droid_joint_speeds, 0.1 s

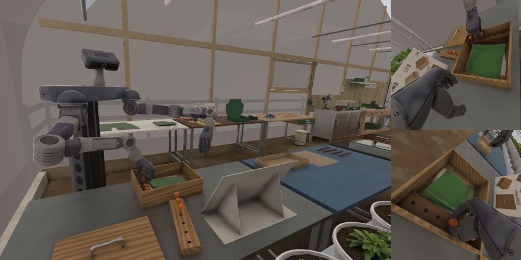R joints 49 73 -104 111 60 -58 19, 406 -95 89, -11 -13 -98, 65 74 -18, 14, tips 14 32 124, 24 63 126, 6 59 125, -10 43 56, -22 42 51. L joints 33 85 -81 39 117 -85 -81, 614 230 199, -1 0 -100, -9 100 0, 58, tips 15 -10 124, 21 -83 125, 4 -84 125, -13 -84 122, -28 -85 109. Torso joints 624. Base. Camera 1006 -855 589, -37 90 -23, 92 39 3

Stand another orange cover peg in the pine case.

[0.00, 0.00, 0.00, 0.00, 0.00, 0.00, 0.00, 1.00, -0.010, -0.070, 0.020, 0.010, 0.040, 0.020, 0.000, 0.010, 0.010, 0.000, 0.000, 0.000, 0.000, 0.000, 0.000, 0.00, 0.00, 0.00, 0.00, 0.00, 0.00, 0.00, 0.39, 0.000, 0.000, 0.000, 0.000, 0.000, 0.000, 0.000, 0.000, 0.000, 0.000, 0.000, 0.000, 0.000, 0.000, 0.000, 0.000, 0.000, 0.000, 0.00]
